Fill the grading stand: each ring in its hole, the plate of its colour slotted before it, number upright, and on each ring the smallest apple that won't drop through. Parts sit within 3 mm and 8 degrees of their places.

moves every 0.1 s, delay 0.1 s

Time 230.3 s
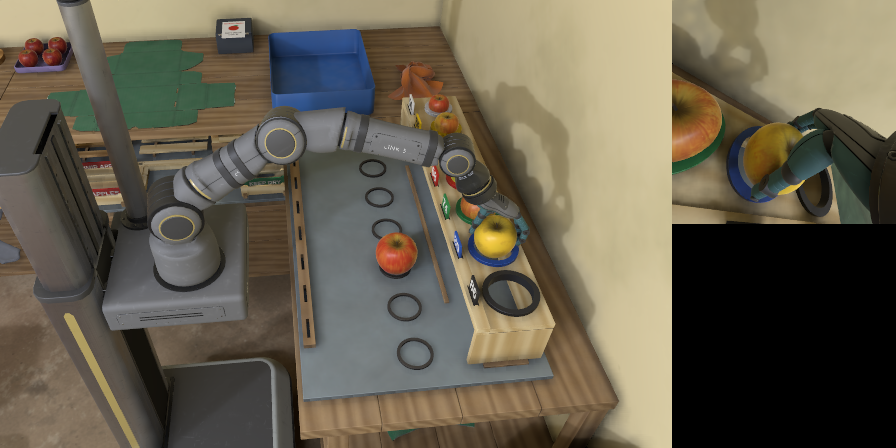C545 R582716461500600500597501475077t513492604i518582606m503581605e478661470

hold
hold
hold
hold
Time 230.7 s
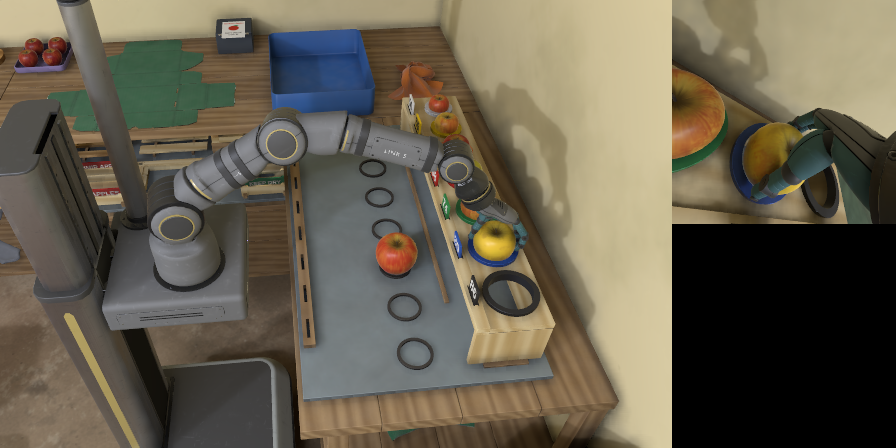C545 R582719461500600500597500475077t513492604i518582606m503581605e478662470

R500503500t499509502i500495501m500495500
R501506501t500499500i500499500m500499500
R501506501i500501500m500501500
Rt500499500i500501500m500502500
Rt500499500i500502500m500503500
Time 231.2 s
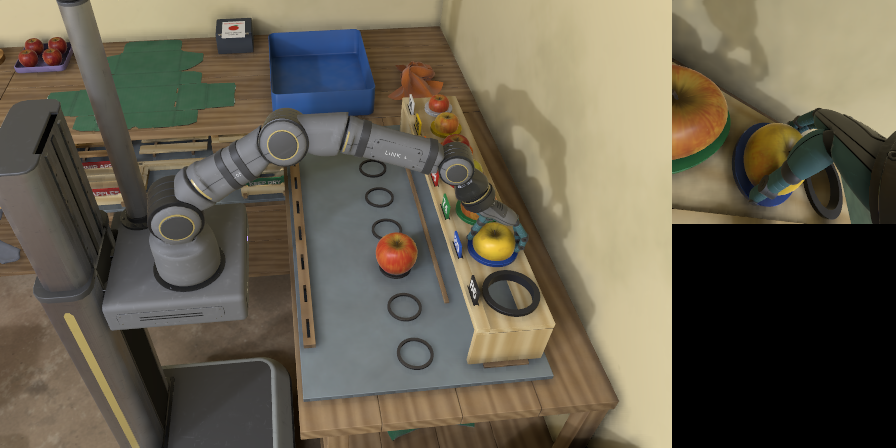C545 R582720461500600500597500475081t513488603i518584606m503582605e479662471

R500497499i500502499m500503500
R499484500500501500500t500495497i500509496m500510498
R496468501500502500500t500488493i500519489m500515494
R483455506500505500500t499490494i500519487
R468452512500508500500t499495496i500510493
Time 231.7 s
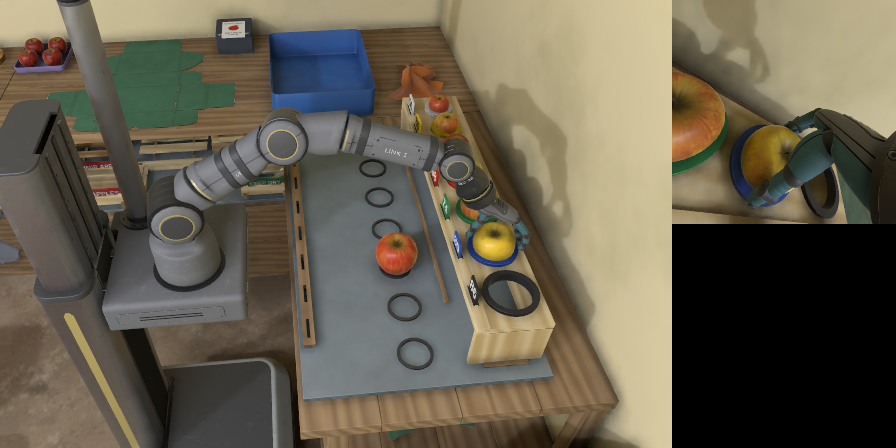C545 R582717461500600500597500475081t513484601i518591604m503592604e478661471

R455459518500511500500t500500499i500501498
R447471521500513500500i500498501
R444488520500513500500t500501501
R443502517500512500500i500499501e451470518
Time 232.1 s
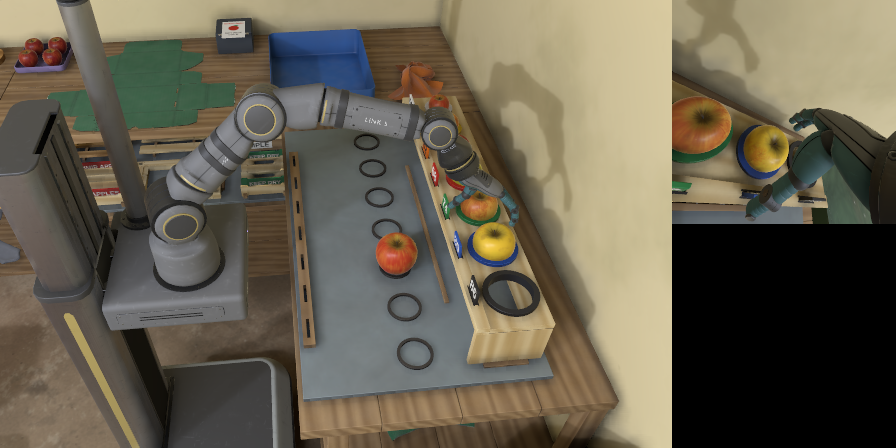C545 R571704466500600500594500466081t513479597i518601597m503599600e467650475

R442516514500511501500
R442527512500510501500
R443537509500509501500
R446545508500509501500m501501500
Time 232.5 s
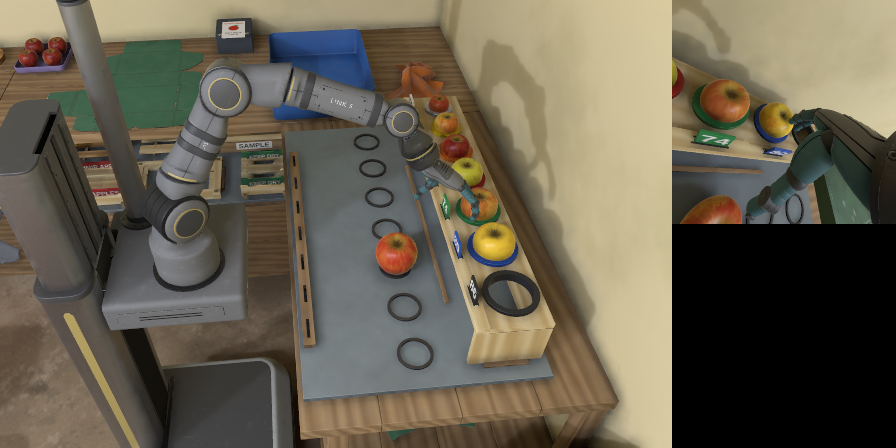C545 R554706471501600500589499454081t513479598i518600598m503600599e452642480

R452551506500508501500
R461554504500507501500
R473550502500506501500
R485541500
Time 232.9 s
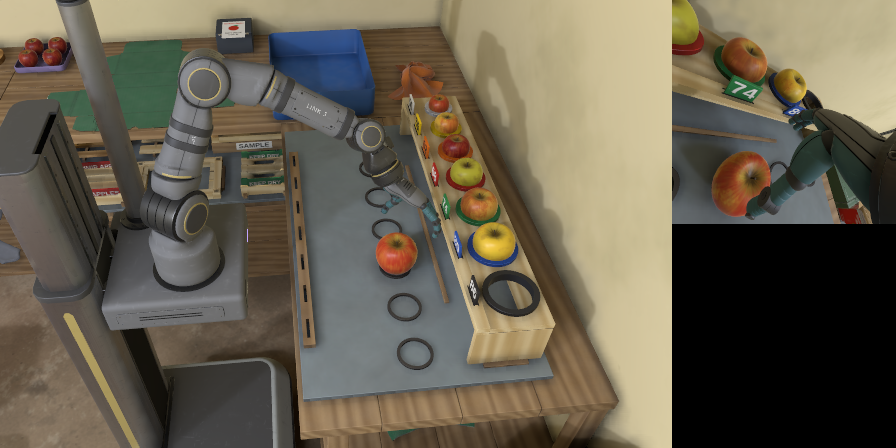C545 R538720473500600500585500447081t513479598i518600598m504600600e444639483

R493526500
R498514500500501500500
hold
hold
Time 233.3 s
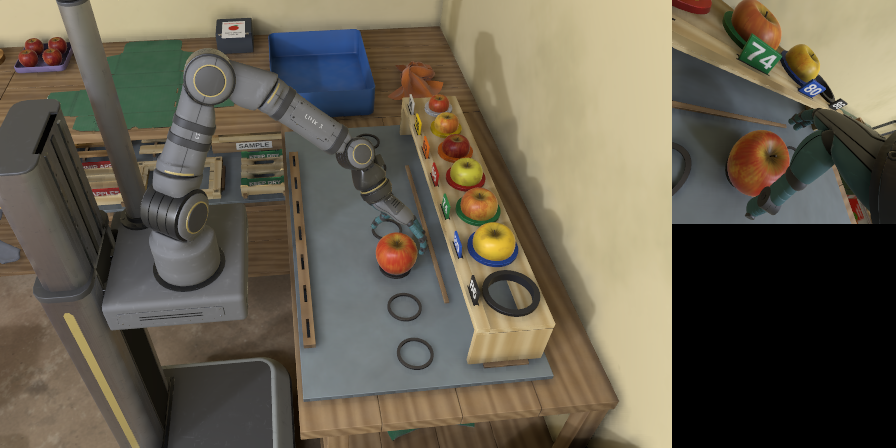C545 R534731473500600500583500444081t513479598i518600598m504600600e445641487

R500500499
hold
R500502499t500502501i500496502m500496502
R501512499t500505502i500494503m500494503
R501525499i500494503m500494503
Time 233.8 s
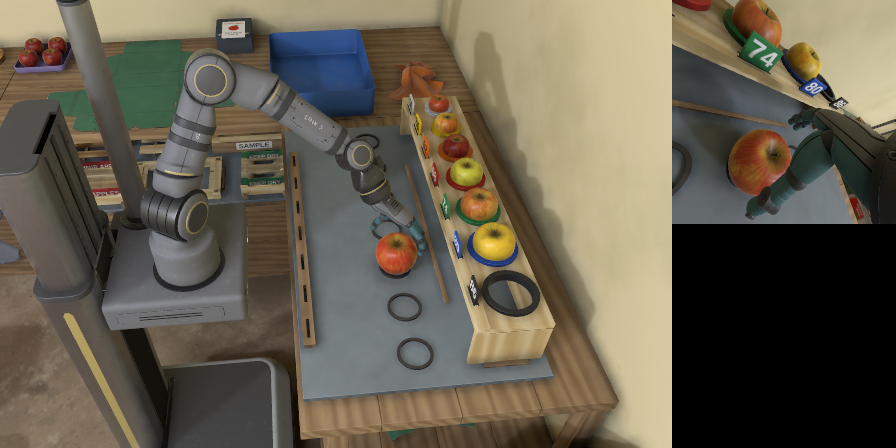C545 R534732473500600500582500443081t513480598i518598599m504599600e445641488

R501531499t500503502i500496503m500495503
R501531499i500497502m500495503
R500522500t500501501i500496503m500495503
Rt500502501i500494503m500495502
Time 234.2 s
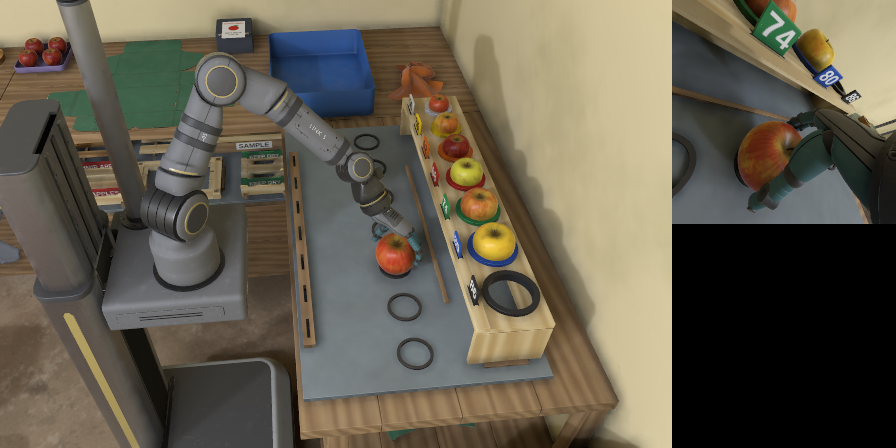C545 R535740473500600500583500444081t513484600i518593602m504592604e449645491

Rt500505503m500494501
Ri500499500m500495500
Rt500501500m500496500
Rm500496500
Rt500510503i500493502m500499500
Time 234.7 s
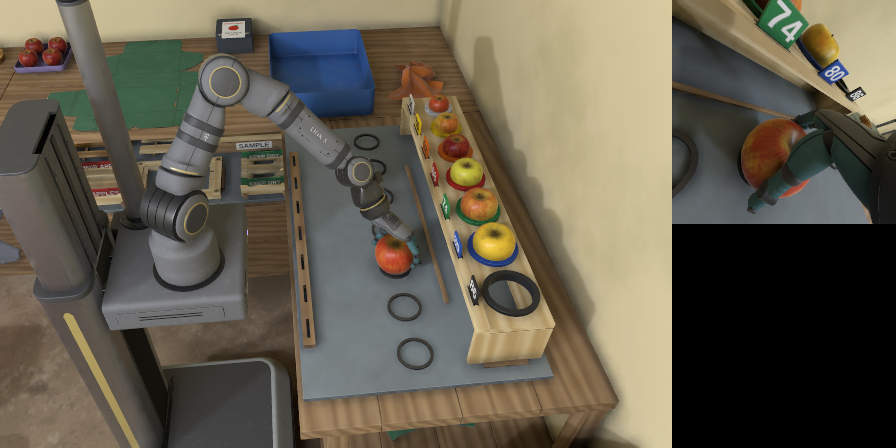C545 R535742473500600500582500443081t512484601i518592603m504585605e450646493

Rt500520505i500487504m500496500
Rt500530506i499481505m500492501
Rt501532505i499480504m500491500
hold
R500502499m500491500
Rm500490500
hold
R501499499
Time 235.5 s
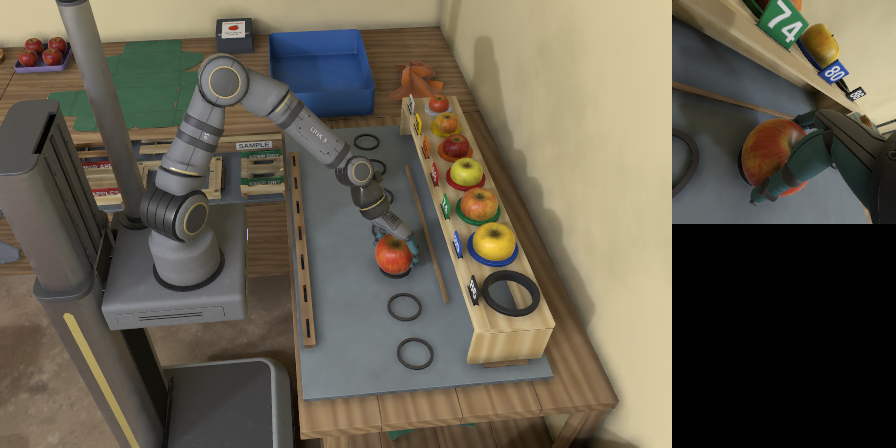C545 R534742474500600500583500444081t512489603i518587605m504584605e450646492

R501485499500499500500
R501468498
R504448496500498499500
R508435492500498500500
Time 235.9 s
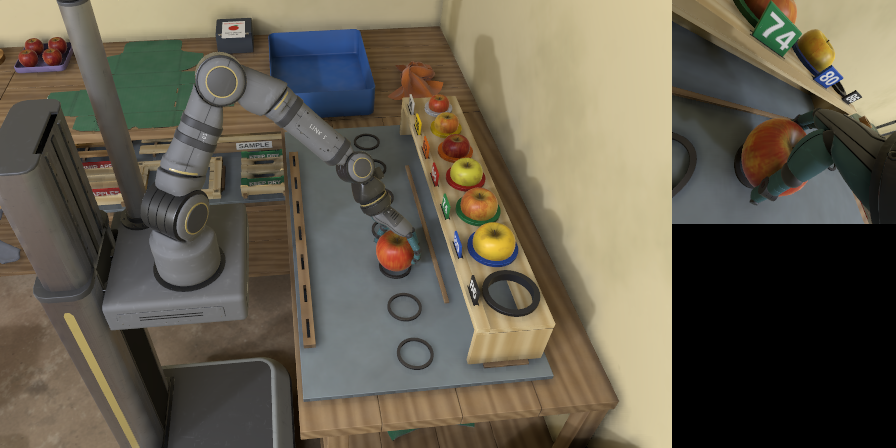C545 R535737474500600500583500444081t512489603i518588604m504585605e449645491

R515431486500497500500
R522431480500496500500
R529437474500496500500
R535445469500496500500
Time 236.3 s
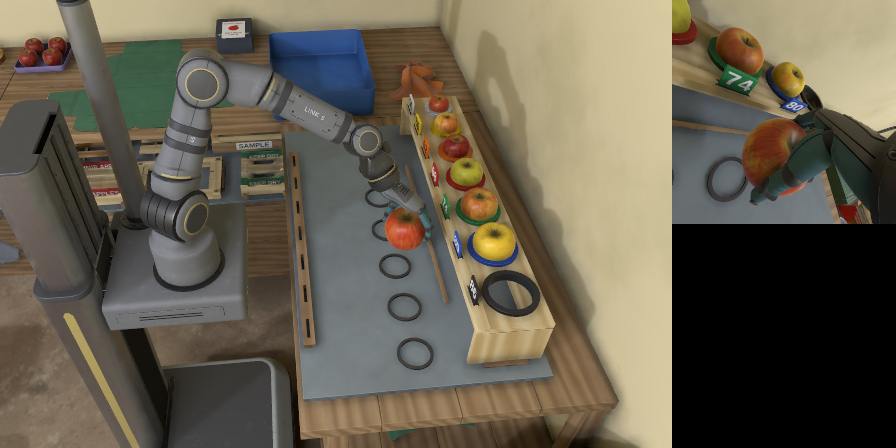C545 R539717470500600500585500447081t512489603i518588604m504585605e444638481

R542455464500496500500t500528504m500488501
R547465460500496500500
R550476457500495500500
R552485455500495500500
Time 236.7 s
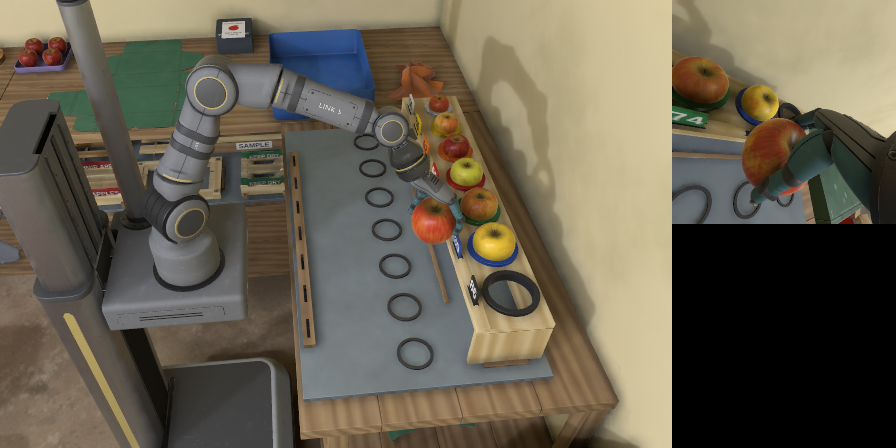C545 R552703459500600500587500450081t512489603i518588604m504585606e450639476

R552494455500495499500
R551501456500496499500
R548509458500496499500
R545515461
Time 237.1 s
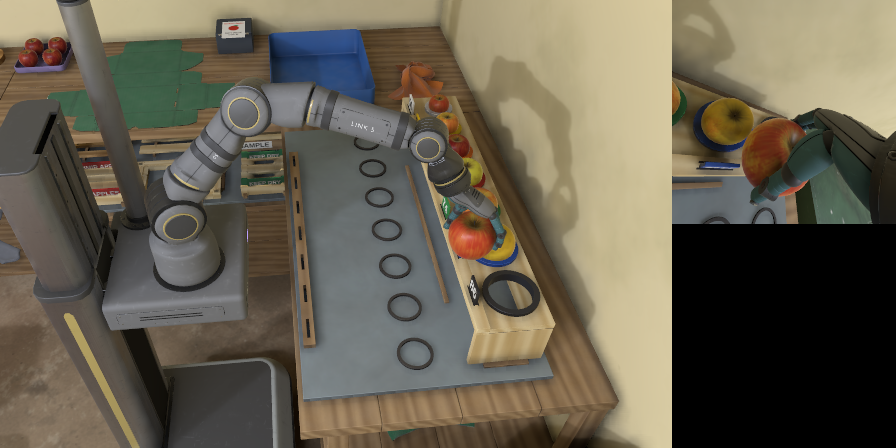C545 R567701446499600500589501455081t512489603i518588604m503585606e464647472

R541522464500497499500
R537527468
R530532474500498499500
R522534481500498499500
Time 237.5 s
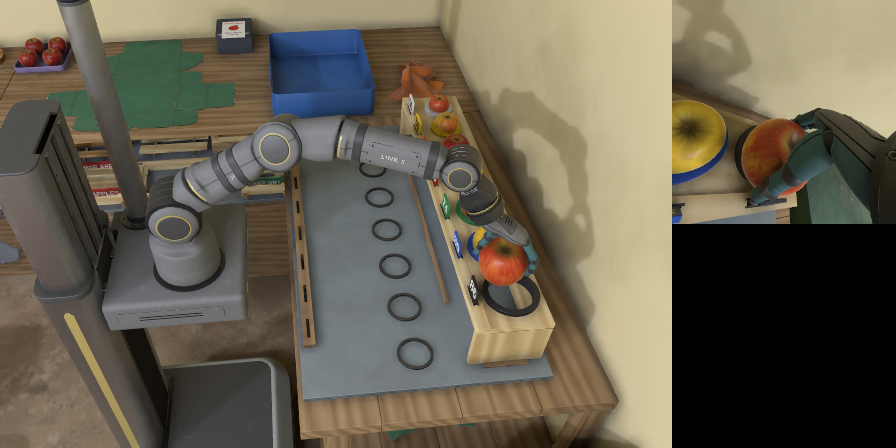C545 R580708435499600500590501457081t512489603i518588604m503585606e478660463

R514531489
R507526494
R503516498
hold
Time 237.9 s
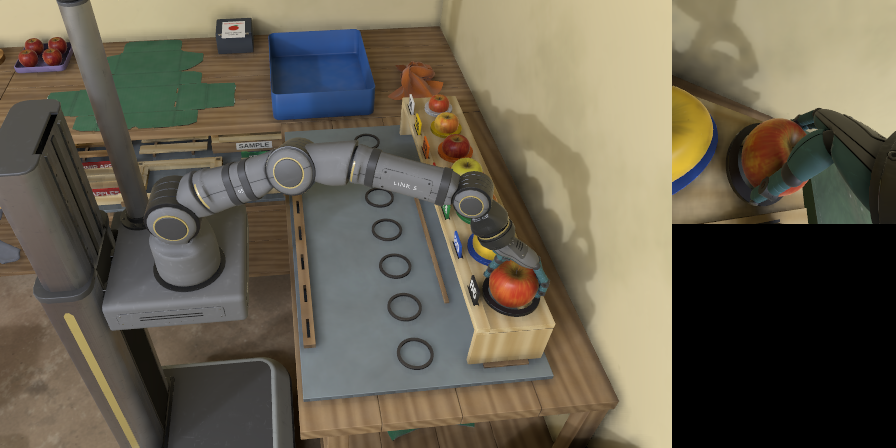C545 R585717431500600500591500459081t512489603i518588604m503585606e483669459

hold
R499500500
hold
Rt500527504i499484504m501488500
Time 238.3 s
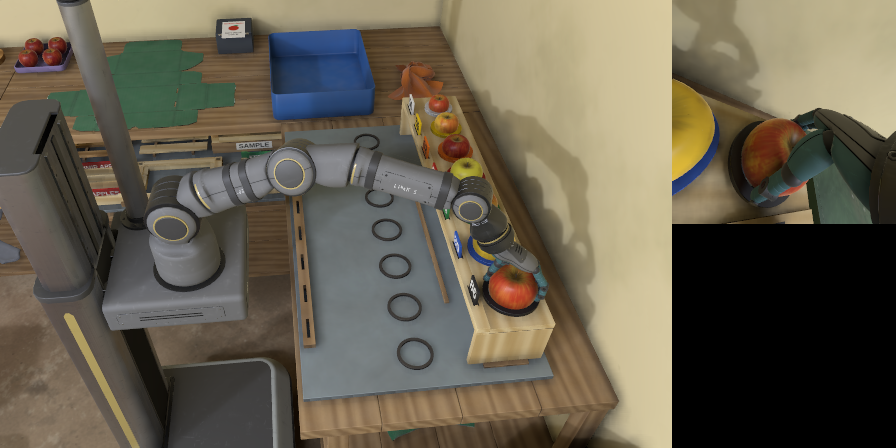C545 R585719431500600500591500459081t512489603i518587604m503585606e484670459

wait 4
R499498500
hold
hold
hold
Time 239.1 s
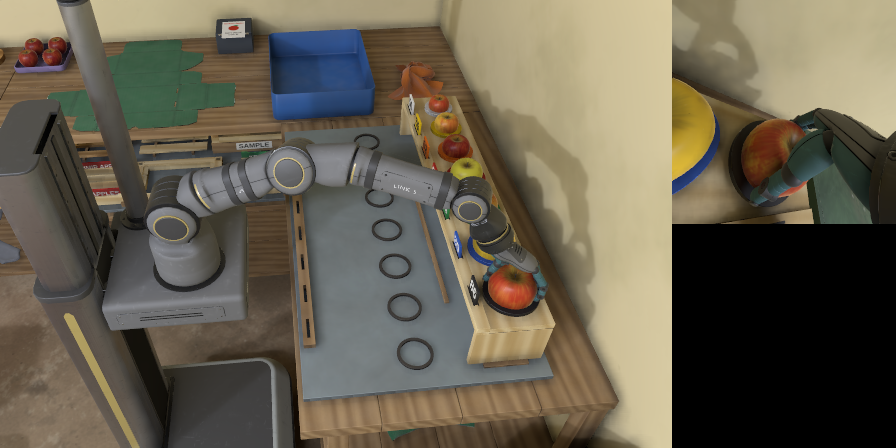C545 R585719431500600500591500459081t512489603i518590604m504584606e483669459

R500501500t500520504i499486504m500492501
R499504500t500507502i499495502m500497500
Rt500499500i500501500m500501500
Ri500501499m500502500
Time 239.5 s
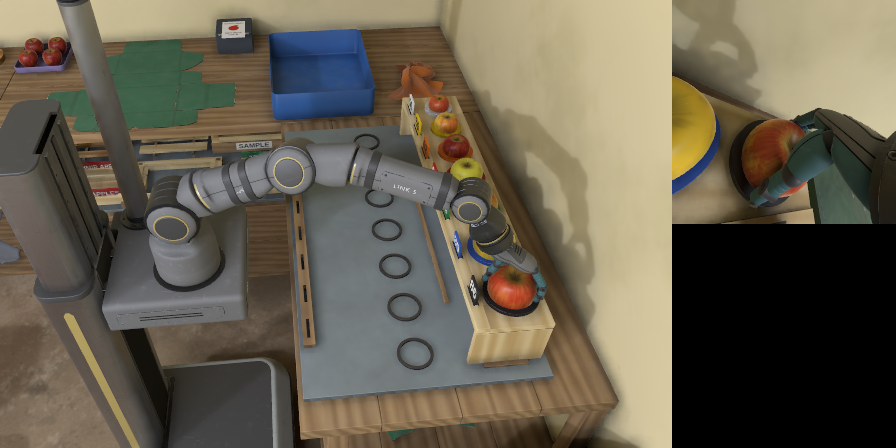C545 R585720431500600500591500459081t512487602i518590604m504584606e483669459

Rt500501500i500502499m500502500
Rt500499500i500503498m500502500
R500499500t500496498i500507495m500506497
R500496500t501490494i500511492m500512494
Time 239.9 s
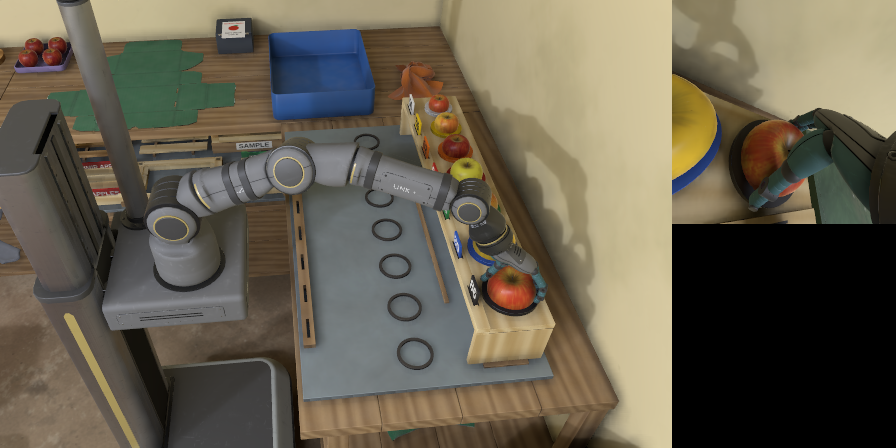C545 R584720431500600500591500459081t512485601i518592603m504588606e483669459

R500484499t502489493i500515489m500512493
R497471499t499495496i500507495
R488458498t498499499i499500500
R477451497t499502501
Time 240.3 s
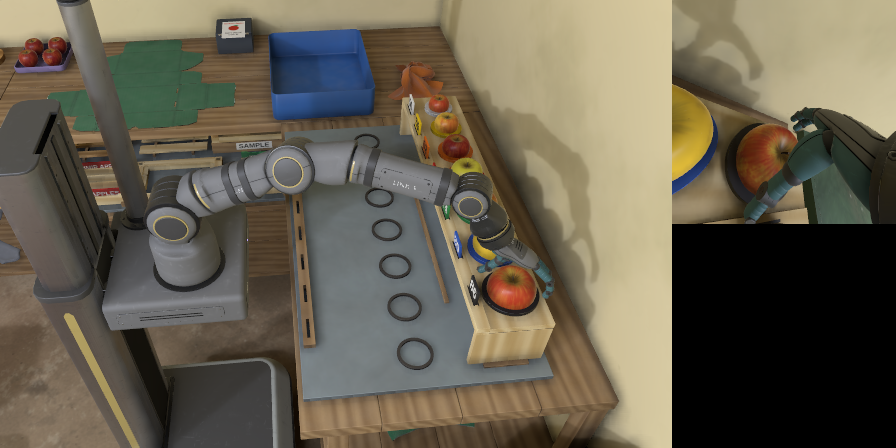C545 R584715431500600500591500459081t512476596i518604594m504600599e483669459

R472451497t501502500i500497502
R473456497
R481469498
hold
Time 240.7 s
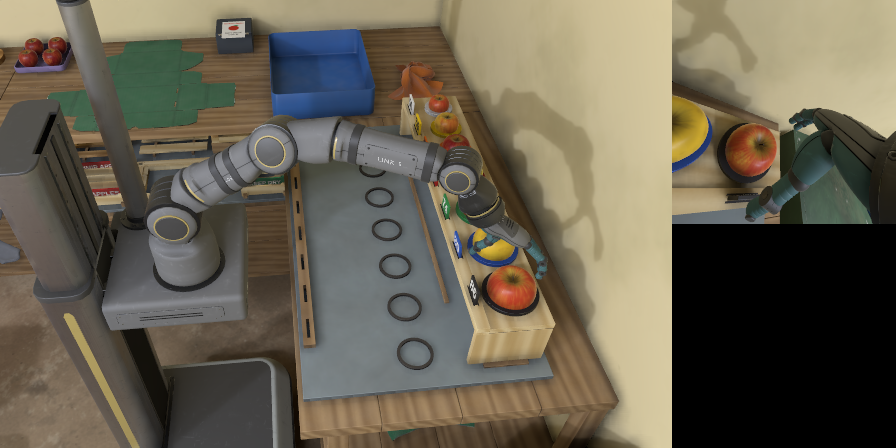C545 R577701431501600500591499459081t513478597i518600597m504600599e477658460

hold
hold
hold
R509508501t500500501i500499501
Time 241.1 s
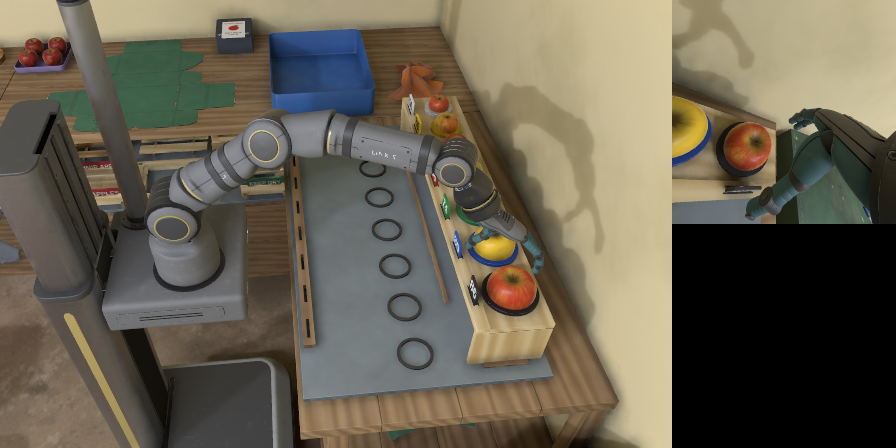C545 R575698430500600500591500459081t513479597i518600597m504600599e474656460

R517517502t500503502m500499501
R525528503t500500501m500500501
R527533503500501500500m499500500
R522531502
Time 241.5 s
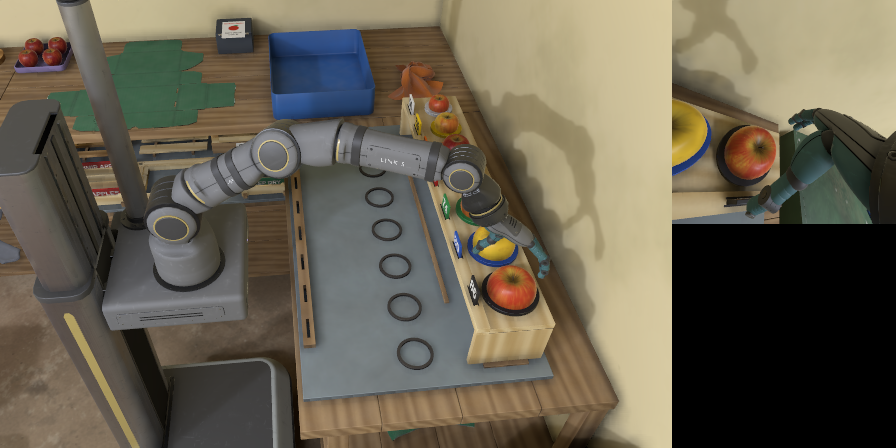C545 R580703431500600500591500458081t513480598i518599598m504600600e478660459

R514527502m500500499
R506517500
R502509500
hold
